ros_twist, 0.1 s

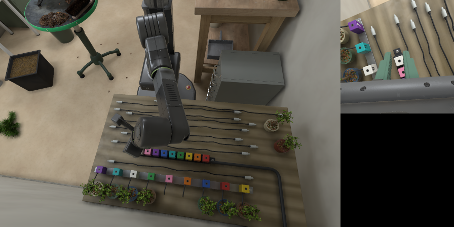R 646 26 142, -7 -48 -87, -96 27 -7, 20. Base. Camera 784 221 740, -40 -11 -91, -11 99 -7

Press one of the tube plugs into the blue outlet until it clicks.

twist: {linear: {x: 0.165, y: -0.113, z: -0.093}, angular: {x: -0.30, y: 0.18, z: 0.67}}
gripper: {position: 0.020}
cmd_vel: {linear: {x: 0.000, y: 0.000}, angular: {z: 0.00}}
